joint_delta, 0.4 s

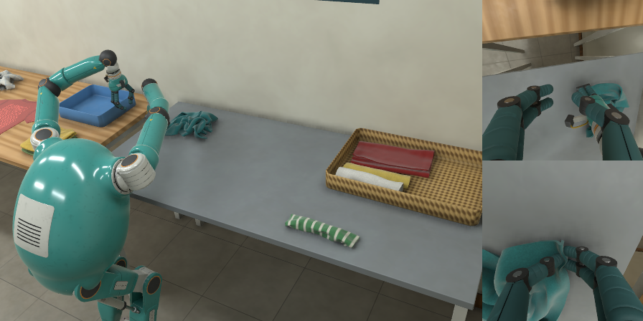R joints 129 8 -79 31 94 -89 -48, 614 122 15, 7 1 -100, -17 99 0, 0, tips 0 -7 142, 12 8 144, -12 8 145. L joints 128 75 -64 102 -77 104 49, 520 210 183, 14 0 -99, 98 -17 14, 27, tips 0 23 145, 12 -22 146, -12 -22 147. Torso joints 331. Base. Camera -832 -1322 1153, 68 47 -56, 51 -85 -10

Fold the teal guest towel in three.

R498504500510500501504500t500517491i500487494m500486494 L500500500499500500499501t500500500i500500500m500500500 B500500500
